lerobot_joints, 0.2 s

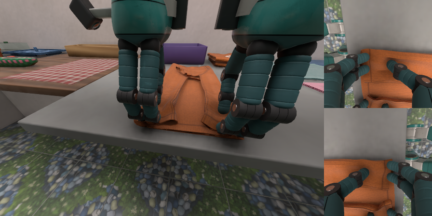R joints 110 49 -79 134 87 -84 -70, 324 -54 20, 0 0 -100, -100 2 0, 30, tips 0 -24 146, 12 23 147, -12 23 147. L joints 110 51 -79 135 -93 84 107, 326 63 21, 0 0 -100, 100 -1 0, 29, tips 0 24 145, 12 -23 147, -12 -22 146. Torso joints 377. Base. Head 11 34. Camera 181 18 118, 81 16 -56, 20 -98 0
{"right_j1.pos": 110.3, "right_j2.pos": 49.5, "right_j3.pos": -78.8, "right_j4.pos": 133.9, "right_j5.pos": 87.4, "right_j6.pos": -84.3, "right_j7.pos": -69.7, "right_grip.pos": 24, "right_thumb_x.pos": 0.0, "right_thumb_y.pos": -24.1, "right_thumb_z.pos": 145.6, "right_index_x.pos": 11.5, "right_index_y.pos": 23.0, "right_index_z.pos": 146.8, "right_middle_x.pos": -11.5, "right_middle_y.pos": 22.9, "right_middle_z.pos": 146.6, "left_j1.pos": 110.3, "left_j2.pos": 51.4, "left_j3.pos": -79.0, "left_j4.pos": 134.9, "left_j5.pos": -92.7, "left_j6.pos": 84.0, "left_j7.pos": 107.4, "left_grip.pos": 23, "left_thumb_x.pos": 0.0, "left_thumb_y.pos": 23.6, "left_thumb_z.pos": 145.2, "left_index_x.pos": 11.5, "left_index_y.pos": -22.7, "left_index_z.pos": 146.6, "left_middle_x.pos": -11.5, "left_middle_y.pos": -22.2, "left_middle_z.pos": 146.1, "t1.pos": 377.1, "forward.pos": 0.0, "left.pos": 0.0, "turn_left.pos": 0.0, "pan.pos": 11.5, "tilt.pos": 34.4}

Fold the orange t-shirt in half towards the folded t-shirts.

{"right_j1.pos": 110.2, "right_j2.pos": 49.4, "right_j3.pos": -79.0, "right_j4.pos": 133.9, "right_j5.pos": 87.1, "right_j6.pos": -84.2, "right_j7.pos": -69.7, "right_grip.pos": 24, "right_thumb_x.pos": 0.0, "right_thumb_y.pos": -23.9, "right_thumb_z.pos": 145.3, "right_index_x.pos": 11.5, "right_index_y.pos": 23.4, "right_index_z.pos": 146.5, "right_middle_x.pos": -11.5, "right_middle_y.pos": 22.9, "right_middle_z.pos": 146.8, "left_j1.pos": 110.0, "left_j2.pos": 51.3, "left_j3.pos": -79.3, "left_j4.pos": 134.8, "left_j5.pos": -93.2, "left_j6.pos": 83.9, "left_j7.pos": 107.4, "left_grip.pos": 24, "left_thumb_x.pos": 0.0, "left_thumb_y.pos": 24.0, "left_thumb_z.pos": 145.7, "left_index_x.pos": 11.5, "left_index_y.pos": -23.1, "left_index_z.pos": 146.7, "left_middle_x.pos": -11.5, "left_middle_y.pos": -24.0, "left_middle_z.pos": 147.2, "t1.pos": 376.8, "forward.pos": 0.1, "left.pos": 0.0, "turn_left.pos": 0.0, "pan.pos": 11.3, "tilt.pos": 34.4}
